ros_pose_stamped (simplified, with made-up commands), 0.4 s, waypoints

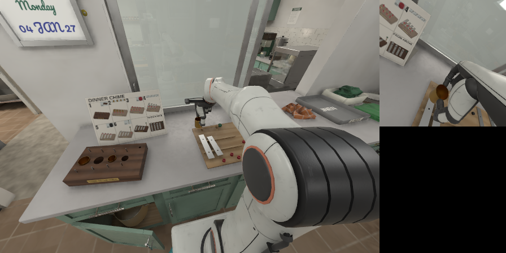R 616 -53 1100, 1 0 -100, 100 -6 1, 26, tips 23 32 158, 24 95 156, 9 64 89, -14 60 79, -31 59 72. Base. Camera 24 138 1563, 75 -17 -64, -21 -98 0
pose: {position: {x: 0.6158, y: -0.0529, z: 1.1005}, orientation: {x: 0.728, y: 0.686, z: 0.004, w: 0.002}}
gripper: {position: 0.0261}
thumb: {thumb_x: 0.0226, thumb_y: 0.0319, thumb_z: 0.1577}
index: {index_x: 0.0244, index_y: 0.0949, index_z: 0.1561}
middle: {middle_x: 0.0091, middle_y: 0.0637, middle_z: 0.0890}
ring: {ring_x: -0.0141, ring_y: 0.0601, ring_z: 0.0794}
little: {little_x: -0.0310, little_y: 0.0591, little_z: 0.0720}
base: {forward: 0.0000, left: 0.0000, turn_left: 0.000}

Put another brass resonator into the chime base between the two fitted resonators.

pose: {position: {x: 0.5971, y: 0.0941, z: 1.1033}, orientation: {x: 0.775, y: 0.632, z: 0.002, w: -0.001}}
gripper: {position: 0.0102}
thumb: {thumb_x: 0.0232, thumb_y: 0.0375, thumb_z: 0.1561}
index: {index_x: 0.0250, index_y: 0.0893, index_z: 0.1540}
middle: {middle_x: 0.0091, middle_y: 0.0638, middle_z: 0.0889}
ring: {ring_x: -0.0146, ring_y: 0.0598, ring_z: 0.0795}
little: {little_x: -0.0303, little_y: 0.0591, little_z: 0.0720}
